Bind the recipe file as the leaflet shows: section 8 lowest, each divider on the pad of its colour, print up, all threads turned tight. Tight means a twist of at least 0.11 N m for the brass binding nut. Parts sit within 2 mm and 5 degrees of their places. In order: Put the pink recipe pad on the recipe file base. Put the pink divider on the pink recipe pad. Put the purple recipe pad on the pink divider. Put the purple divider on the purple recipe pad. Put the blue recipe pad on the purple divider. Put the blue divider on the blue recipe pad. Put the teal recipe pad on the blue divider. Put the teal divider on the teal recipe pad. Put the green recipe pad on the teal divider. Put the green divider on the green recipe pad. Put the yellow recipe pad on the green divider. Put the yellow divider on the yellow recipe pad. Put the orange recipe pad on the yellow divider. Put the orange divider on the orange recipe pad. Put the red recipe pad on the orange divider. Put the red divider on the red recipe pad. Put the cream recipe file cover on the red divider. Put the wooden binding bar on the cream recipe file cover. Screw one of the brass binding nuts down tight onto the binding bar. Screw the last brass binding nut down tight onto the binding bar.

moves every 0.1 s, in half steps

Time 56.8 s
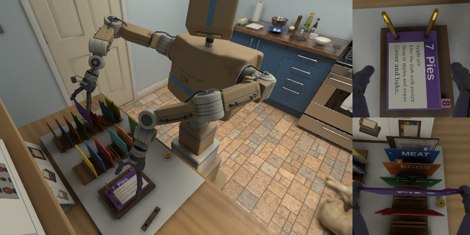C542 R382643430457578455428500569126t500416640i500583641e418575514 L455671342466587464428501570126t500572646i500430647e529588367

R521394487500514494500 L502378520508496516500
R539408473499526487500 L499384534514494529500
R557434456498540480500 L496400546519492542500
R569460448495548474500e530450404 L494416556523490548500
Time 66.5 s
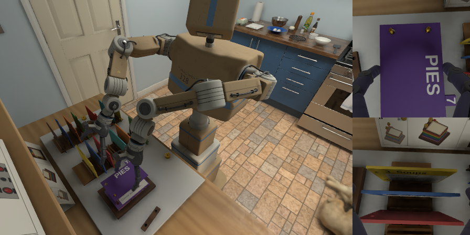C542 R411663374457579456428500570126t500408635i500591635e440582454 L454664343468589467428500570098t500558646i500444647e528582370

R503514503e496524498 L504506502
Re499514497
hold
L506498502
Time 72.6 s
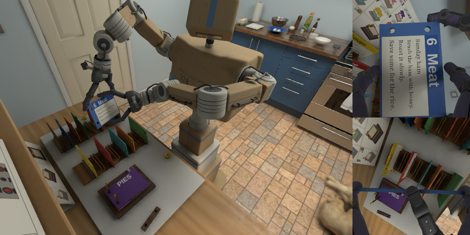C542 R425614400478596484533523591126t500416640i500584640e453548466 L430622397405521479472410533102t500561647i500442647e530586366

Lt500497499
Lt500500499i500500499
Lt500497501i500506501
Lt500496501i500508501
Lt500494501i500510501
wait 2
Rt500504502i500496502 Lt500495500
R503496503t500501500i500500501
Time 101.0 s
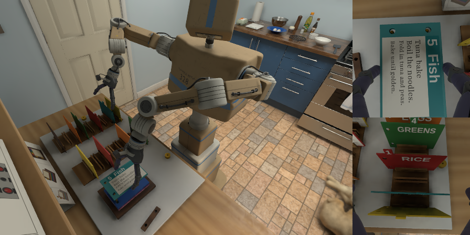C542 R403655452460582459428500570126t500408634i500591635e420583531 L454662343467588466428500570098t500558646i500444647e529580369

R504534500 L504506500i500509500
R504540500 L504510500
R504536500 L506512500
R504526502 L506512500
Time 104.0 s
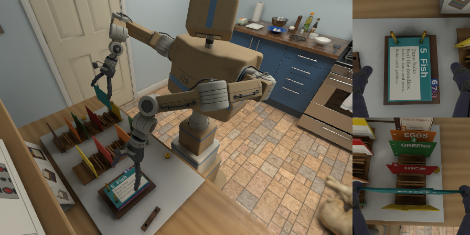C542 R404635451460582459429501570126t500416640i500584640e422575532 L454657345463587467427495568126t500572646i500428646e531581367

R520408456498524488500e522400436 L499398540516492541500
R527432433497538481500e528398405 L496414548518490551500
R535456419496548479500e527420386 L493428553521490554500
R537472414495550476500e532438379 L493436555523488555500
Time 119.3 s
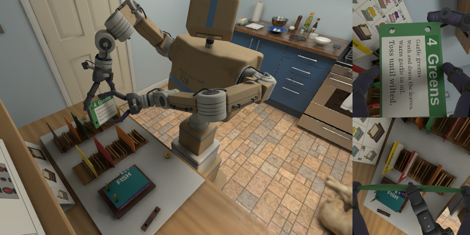C542 R425614400477596482531524592126t500414639i500586639e452548467 L429623397403512480482407532098t500558646i500443647e530588365

Rt500496497i500503497
R503492503i500504497
R499474508t500498499i500504498
R495458517t500498498i500503498 L505498498
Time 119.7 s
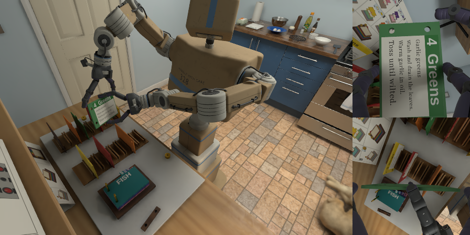C542 R425610401477596482531524592126t500411636i500590636e453547467 L429623397403512480482407532098t500557647i500443647e530588365

R495466528499496502500t500498499 L510504485499500493500
R494488536502492505500t500498499 L518512466495502485500
R475516535504480512500 L529522440490504477500e539490458
R453534531504468517500 L538532416485506468500e547478452
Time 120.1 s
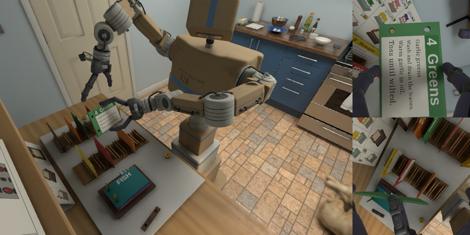C542 R420610407474595481520525595126t500408635i500591635e450544474 L434627387405524481471412537098t500557647i500443647e535588360

R444542527505464519500 L543538405483506463500
R440542525504462521500 L544540401482506458500
R442540526504462521500 L546540402483508456500
R441538528504462521500e452530534 L545540404481508456500
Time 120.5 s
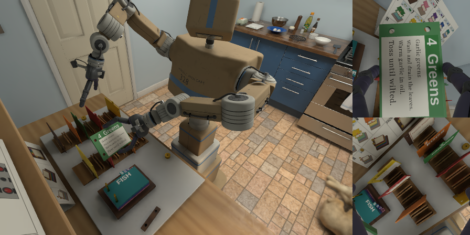C542 R407619412466591476489522597126t500408635i500591635e441547482 L443637366415548481449430549098t500557647i500443647e547582351

R440538525504462521500e446540536 L543538410480508453500
R437540526504462521500e448542537 L538540416479508450500
R439540527504464521500e452546539 L529538434479508450500
R439540529504464523500e455548542 L524536447477506450500
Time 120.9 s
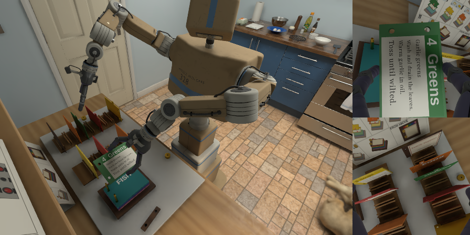C542 R393628417460586468459514590126t500408635i500591635e430555491 L451647349435573477433460562098t500557647i500443647e548577352

R439540527502462522500e458552545 L519532464477506450500
R440540525502462520500e458560545 L514530476478508452500
R445548523503466519500e463564539 L510528485481506458500
R453554520504472517500e469564533 L509524489484504465500
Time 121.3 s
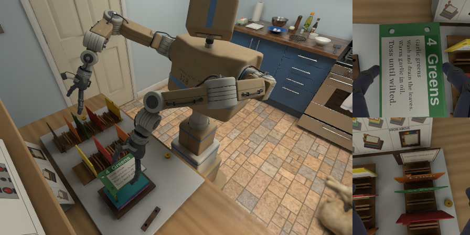C542 R380638422458581460436505577126t500408635i500591635e421567501 L454654344460586468428493569098t500557647i500443647e535575364

R465564516503478514500e475564524 L507522492490502477500
R478566511500484511500 L506520496
R491560505500492506500 L506520500
R501548503 L506518500
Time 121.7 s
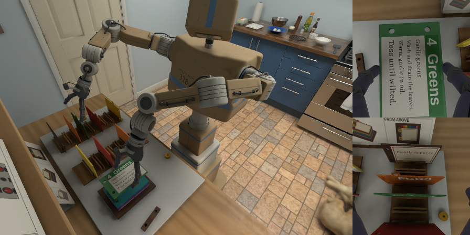C542 R375652423457579456429500570126t500408635i500591635e417578505 L454659343467588465428500569098t500557647i500443647e530579369

R504526502 L504516500
L504512502
L504506502
hold
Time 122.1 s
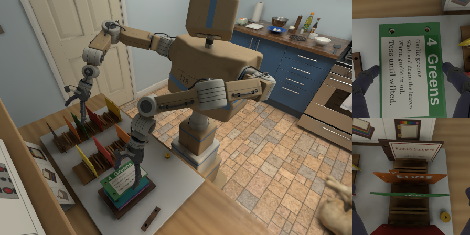C542 R375655424457579456429500570126t500408635i500591635e417580505 L454662343466588465428500569098t500557647i500443647e530581369

hold
L504496500500502500500
hold
L504496500500500500500
hold
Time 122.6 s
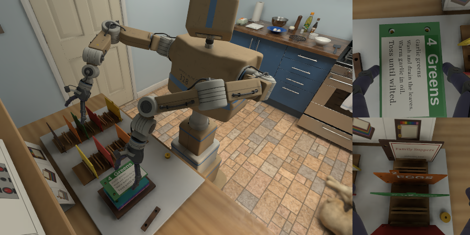C542 R375655423457579456429500570126t500408635i500591635e417580505 L454662343466588466428500570098t500557647i500443647e530581369

L506498502
hold
R505496498
hold
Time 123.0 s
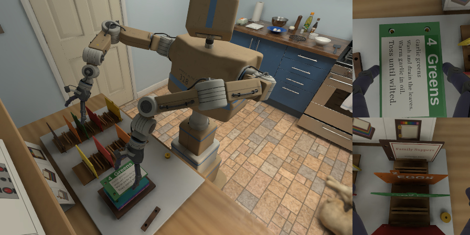C542 R375654423457579456429500570126t500408635i500591635e417580505 L454662343466588466428500570098t500557647i500443647e530581369

Lt500495500i500510501
hold
hold
R504508502500498500500 L504498502
R504520500 L504502502
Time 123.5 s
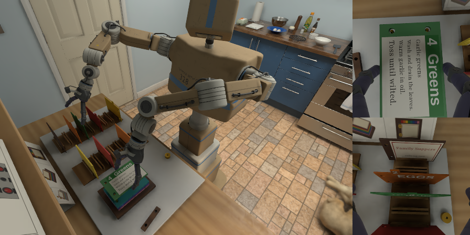C542 R375656423457579456428500570126t500408635i500591635e417580505 L454662343466588466428500570098t500558646i500443647e530581369

R503534499 L504506502
R504540502 L504508500
R504536502 L504510500
R504526502 L504510502
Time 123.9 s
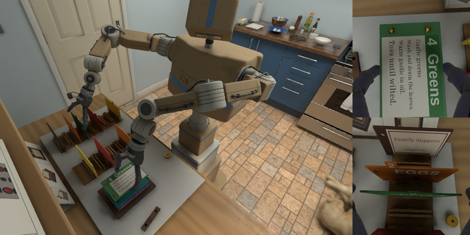C542 R375664423457579456428500570126t500408635i500591635e416585504 L454665343467588466428500570098t500558646i500443647e529582369

L504506502
R504500502
hold
hold
L504488502501500498500
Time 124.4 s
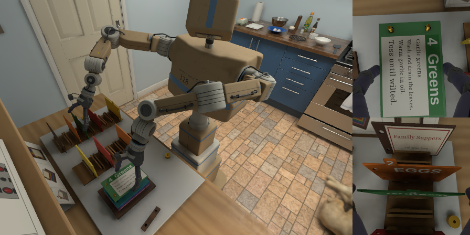C542 R375665423457579456428500570126t500408635i500591635e416586503 L454666343467588466428500570098t500558646i500443647e529583369

L504482500503500497500
L504480500504500495500
L504482500
L504488502501502498500
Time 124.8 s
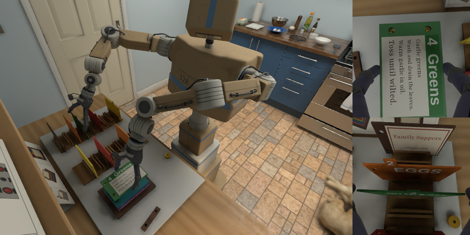C542 R375666423457579456428500570126t500408635i500591635e416586504 L454662343469589467428501570098t500558646i500443647e528582370

hold
hold
hold
hold
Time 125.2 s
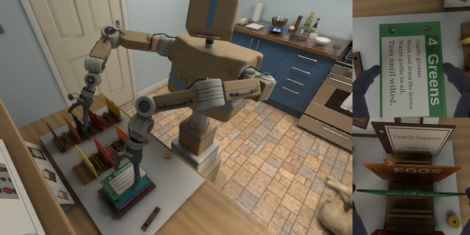C542 R375665423457579456428500570126t500408635i500591635e416586503 L454662343469589468429501570098t500558646i500443647e528581370

L506498500
L507498499
L507498499
hold
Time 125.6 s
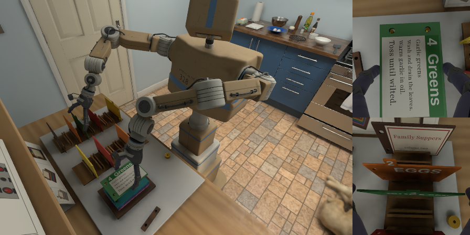C542 R375665423457579456428500570126t500408635i500591635e416586503 L454662343469589468429501570098t500558646i500443647e528581370

hold
L506498502497498503500
L507498503493498506500
hold
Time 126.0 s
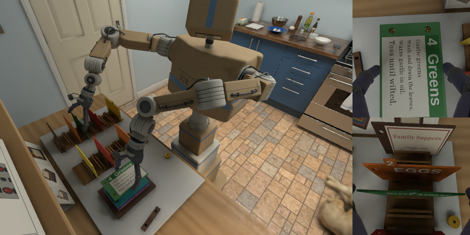C542 R375666423457579456428500570126t500408635i500591635e416586503 L455662343468588465428501570098t500558646i500443647e529581369

hold
L504496500
hold
hold
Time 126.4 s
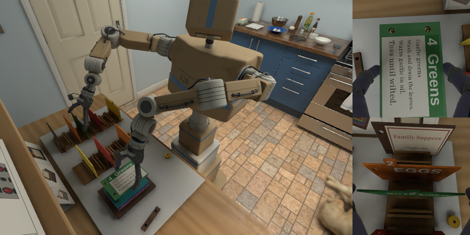C542 R375665423457579456428500570126t500408635i500591635e416586503 L455662343467588465428501570098t500558646i500443647e529581369

hold
L504500502
L504502502
L504504500
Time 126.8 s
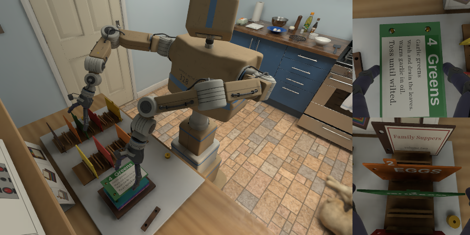C542 R375665423457579456428500570126t500408635i500591635e416586503 L455663343467588465428501570098t500558646i500443647e529581369

R503496499 L504508500
L504510500
L504510502
hold
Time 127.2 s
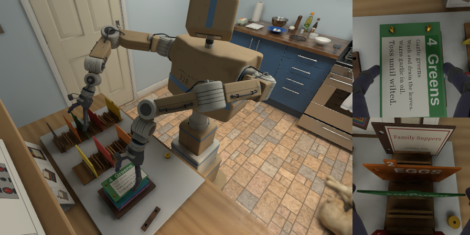C542 R375665423457579456428500570126t500408635i500591635e416586503 L454665343467588465428501570098t500558646i500443647e529583369

hold
hold
hold
R504498500t500507505i500494504 L506508500
Rt500503502i500496503 L506520500
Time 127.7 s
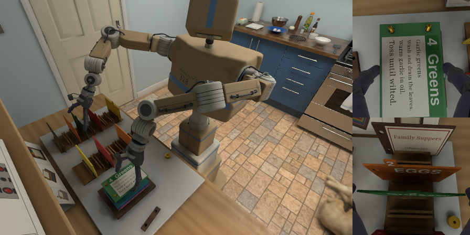C542 R375666423457579456428500570126t500410636i500590636e416586503 L455666343467588465428501570098t500558646i500443647e529583369

Rt500504502i500494503 L504530500
R504496500t500505503i500497502 L504534502
Rt500504503i500497503 L504530502
Rt500499500i500503499 L504520502
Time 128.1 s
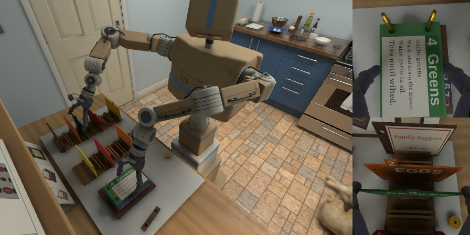C542 R375666423457579456428500570126t500415640i500586639e416586503 L454673343467588465428501570098t500558646i500443647e528588369

R504496502t500499499i500497501 L504510500
Rt500503501i500491504
Rt500509504i500487506
hold
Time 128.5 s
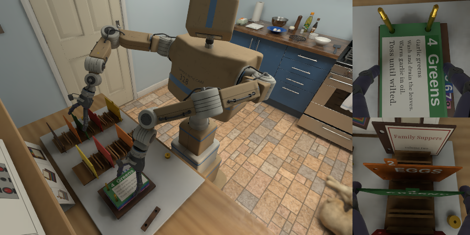C542 R375666423457579456428500570126t500415639i500583640e416586503 L454675343467588465428501570098t500558646i500444647e528589369

Rt500507504i500491504
hold
R502494501 Lt500496500i500506500
R502482501 Lt500498500i500502500
R504466502 L504496502t500501500i500499500e501512498
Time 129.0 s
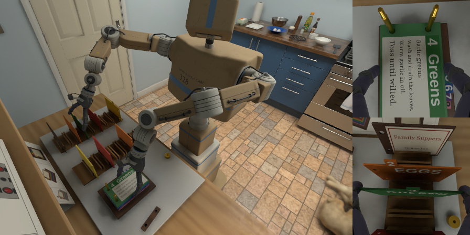C542 R375664423457579456428500570126t500416640i500583640e416585503 L454675343467588465428501570099t500559646i500443647e528589369

R504456500 Lt500503500i500497500e501514498
R504448500 L506492500t500505500i500495500
R504430500 L506474500t500511501i500487500
R504412500 L504450502t500508501i500489500
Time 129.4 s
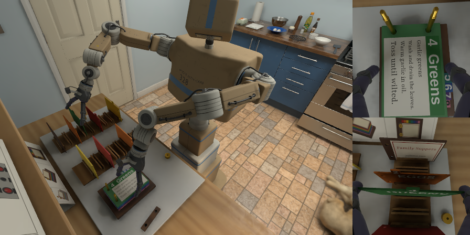C542 R375654423457579455428500570126t500416640i500583640e417580505 L455673343467588465428501570112t500565646i500436647e528589368

R504396502 L503420508502500505500t500507500
R507388499501502498500e517444490 L505398515505498513500
R524394488500512494500e522440472 L504392534513494527500
R546410478499526487500e526444452 L501402550519492538500
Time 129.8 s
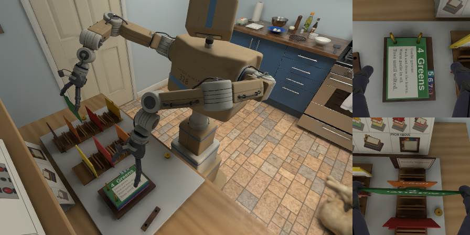C542 R377632422457579457431502572126t500416640i500583640e420569505 L454654347458585468427490568126t500572646i500429647e535577363

R565436468498538480500 L499418560522492546500t500499500e558482448
R576460462495546476500 L499430566523490550500
R581474460495552474500e537466414 L498434568524490553500
R583478460496552472500e552458413 L497436572524490553500
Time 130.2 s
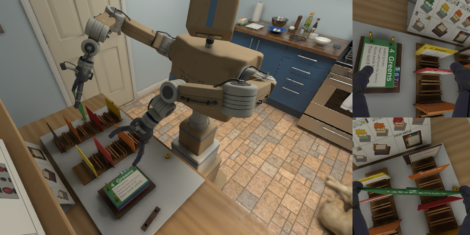C542 R391623415459585467458514590126t500416640i500583640e427560491 L453638360433570476433455559125t500571646i500429647e547574354

R583476460494550472500e559458418 L495440576525490551500
R582476464494550472500e563464424 L493446581523492550500
R580476463496550472500e568470424 L485458595523492550500
R577476464495548474500e565480429 L477470609522492548500
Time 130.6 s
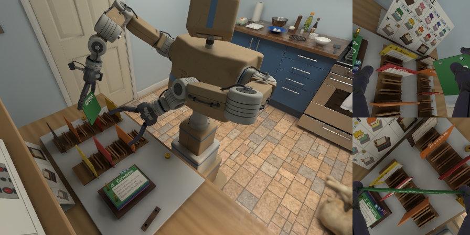C542 R409618407467592478497522597126t500416640i500583640e440551476 L450626377413544480452425545125t500571646i500430647e547577352

R574478466495546476500e560490438 L471486620518492540500
R566482471494542478500e552496446 L467500618515494532500
R547484480496530483500e540500460 L463498595510496523500
R531490487498518488500e527502472 L462494562505496515500
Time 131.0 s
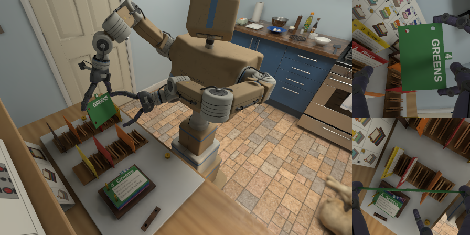C542 R422614401476596483530524593126t500416640i500583640e451549466 L442624400405525480470411534125t500571646i500430647e532586364

R517494494499510493500 L463494528
L467496506
R504498502 L473500498
L476500497
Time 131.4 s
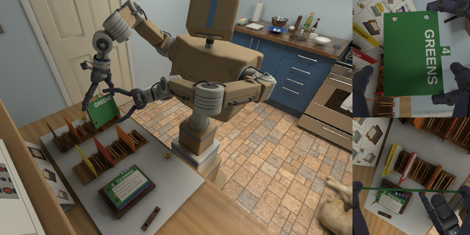C542 R424614400478596484535523591126t500416640i500583640e453549465 L434624403405522479472410533125t500571646i500430647e528585370

hold
L500498500
hold
hold
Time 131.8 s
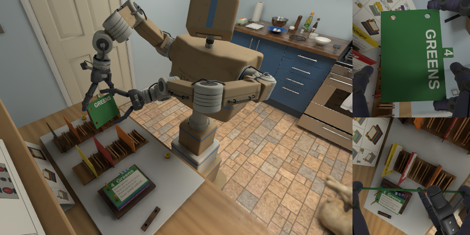C542 R424614400478596484534523591126t500416640i500583640e453549465 L432624402405522479472410533125t500571646i500430647e527584371

hold
hold
R503500503 L501496503
hold
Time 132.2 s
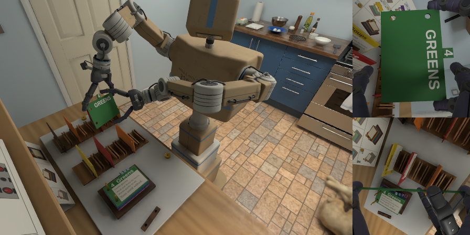C542 R424614400478596484534523591126t500416640i500583640e453549465 L431624402405522479472410533125t500571646i500430647e527584371

hold
R503498503
hold
hold
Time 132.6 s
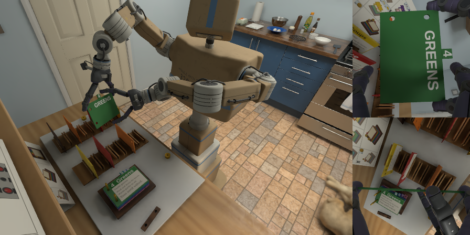C542 R424614400478596484534523591126t500416640i500583640e452549465 L431624402405522479472410533125t500571646i500430647e527584371

L504496502502502501500t500488500i500511499
L504498500
Lt500490499i500510499
Lt500501500i500502500
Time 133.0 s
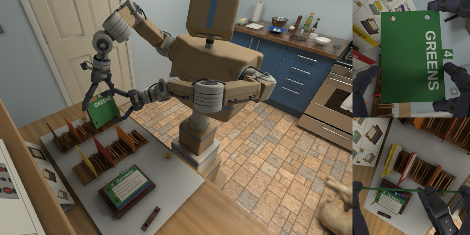C542 R424614400478596484534523591126t500416640i500583640e452549465 L431624402405522480472410533102t500560646i500441646e528583370

Lt500498501i500505502
Lt500496501i500507501
Lt500494501i500508501
Lt500495500i500507500
Lt500494500i500507500
hold
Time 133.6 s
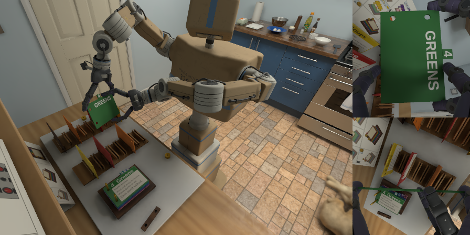C542 R424614400478596484534523591126t500416640i500583640e452549465 L431624402405522480472410533098t500558646i500444647e528583370

Rt500505503i500490505 Lt500494500i500508500
hold
Lt500495501i500506501
Lt500497501i500504501
Rt500504502i500493504 Lt500496501i500506501
R504496502t500502501i500498501 Lt500495501i500509501
Rt500499499i500501499 Lt500494501
R503494503t500497498i500503498 Lt500493500i500509500
Rt500495496i500504496
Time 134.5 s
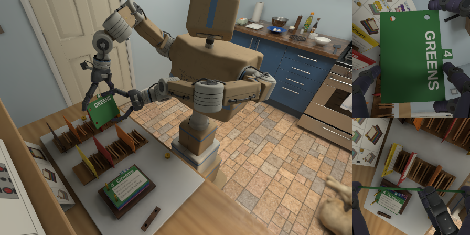C542 R424614400478596484534523591126t500414639i500586639e452549465 L431624402405522480472410533098t500558646i500444647e528583370

R501496503t500493495i500507495
R501494503t500495496i500504497
R499478508
R496464516i500501500 L505496498
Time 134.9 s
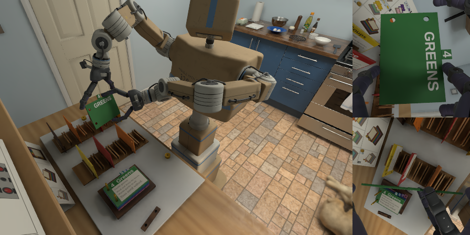C542 R423612401478596484534523591126t500408635i500591635e453548466 L431624402405522480472410533098t500558646i500443646e528583370

R494466526499498502500 L511502483496500494500
R493480527501496503500 L521512463492502488500
R492508503503482510500 L533524434484502481500
R492534471503468519500 L545532410481502473500
